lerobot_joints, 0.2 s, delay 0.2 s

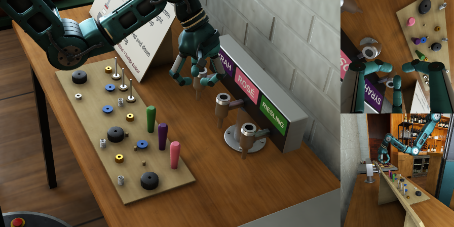R joints -37 24 98 -28 -92 -141, 481 233 189, 0 1 -100, -98 19 0, 25, tips 0 -21 136, 18 10 136, -18 10 136. Torso joints 776. Base. Camera 709 -799 1010, -20 72 -66, 95 30 4
{"j1.pos": -36.6, "j2.pos": 23.9, "j3.pos": 97.6, "j4.pos": -28.2, "j5.pos": -91.6, "j6.pos": -140.6, "grip.pos": 17, "thumb_x.pos": 0.0, "thumb_y.pos": -21.1, "thumb_z.pos": 136.4, "index_x.pos": 17.7, "index_y.pos": 10.2, "index_z.pos": 136.5, "middle_x.pos": -17.6, "middle_y.pos": 10.2, "middle_z.pos": 136.2, "t1.pos": 776.5, "forward.pos": 0.0, "left.pos": 0.0, "turn_left.pos": 0.0}

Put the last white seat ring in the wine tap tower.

{"j1.pos": -47.4, "j2.pos": 11.7, "j3.pos": 113.4, "j4.pos": -29.9, "j5.pos": -96.5, "j6.pos": -140.1, "grip.pos": 17, "thumb_x.pos": 0.0, "thumb_y.pos": -20.7, "thumb_z.pos": 136.0, "index_x.pos": 18.0, "index_y.pos": 10.2, "index_z.pos": 136.2, "middle_x.pos": -17.7, "middle_y.pos": 10.0, "middle_z.pos": 135.9, "t1.pos": 776.5, "forward.pos": -0.2, "left.pos": 0.0, "turn_left.pos": 0.0}
